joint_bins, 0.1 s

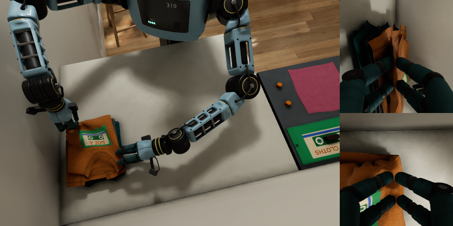R joints 117 35 -121 80 -76 78 11, 577 -235 101, 13 -12 -98, -88 -48 -6, 1, tips 19 -11 128, 19 6 126, -19 8 127, -19 -9 127. L joints 58 29 -64 74 -65 27 -57, 648 -12 76, 46 -85 -26, 13 -22 97, 0, tips 19 5 132, 19 -11 133, -19 -10 132, -19 6 133. Torso joints 559. Base. Camera 675 207 754, -33 -13 -93, -28 96 -4

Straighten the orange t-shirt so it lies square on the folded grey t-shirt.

129 129 129 129 127 125 129 45 128 128 128 128 128 128 128 128 128 128 128 128 128 128 128 128 128 128 128 0 128 128 128 128 128 128 128 128 128 128 128 128 128 128 128 128
